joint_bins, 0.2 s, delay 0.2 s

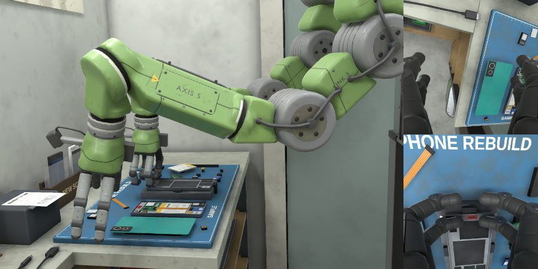R joints -23 10 29 68 39 -129 155, 536 -39 38, 10 -8 -99, 3 -100 9, 21, tips 18 -19 131, 18 18 131, -18 19 131, -18 -19 131. L joints 20 -14 52 76 63 -128 134, 515 283 99, 29 -20 -94, 18 -95 26, 126, tips 18 73 147, 18 -73 147, -18 -73 147, -18 73 147. Torso joints 785. Base. Camera 195 910 349, 19 -96 -19, -98 -19 -5

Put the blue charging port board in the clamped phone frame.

133 106 137 150 143 119 97 52 128 128 128 128 128 128 128 128 128 128 128 128 128 128 128 128 128 128 128 194 128 124 128 128 134 128 128 134 128 128 122 128 128 128 128 128
